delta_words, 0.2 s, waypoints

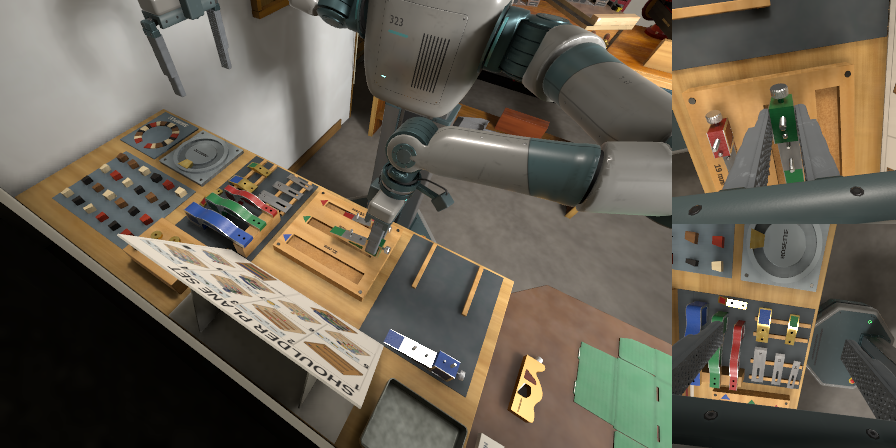R -284 362 660, 0 100 0, 53 0 85, 128. L 106 567 356, -10 99 -9, -52 -13 -85, 25. Base. Camera 649, 3 81 58, 100 -3 0

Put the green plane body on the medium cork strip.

R right 0 L left 12 down 5 away 17 tipleft 1 close 25 B500500500
